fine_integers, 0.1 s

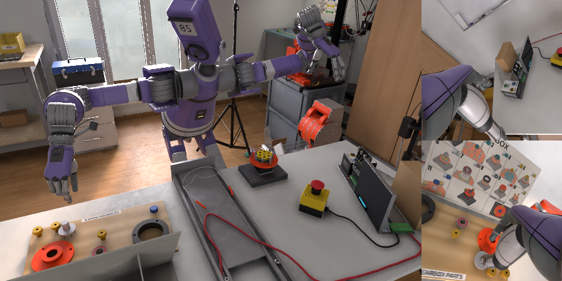R 459 -566 146, 1 1 -100, 93 -36 0, 18, tips 15 24 125, 15 70 125, 6 43 74, -10 40 67. L 380 372 335, 0 0 -100, -94 -34 0, 96, tips 15 12 123, 21 -106 124, 4 -106 125, -13 -107 122. Base. Camera 1212 -469 688, -79 35 -50, 41 91 -1
45890,-56624,14588,-25905,-17740,-159,1765,1508,2388,12471,1547,6980,12548,649,4325,7384,-994,4024,6655,37966,37194,33483,25681,-18047,-14,9600,1507,1201,12308,2107,-10569,12422,399,-10624,12529,-1252,-10687,12156,0,0,0

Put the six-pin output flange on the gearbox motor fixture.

46082,-59795,11029,-26432,-17070,23,1755,1502,2328,12447,1554,6931,12592,646,4343,7382,-992,4023,6605,37964,37195,33493,25681,-18048,-15,9600,1507,1201,12308,2107,-10569,12422,399,-10624,12529,-1252,-10687,12156,-11,19,2
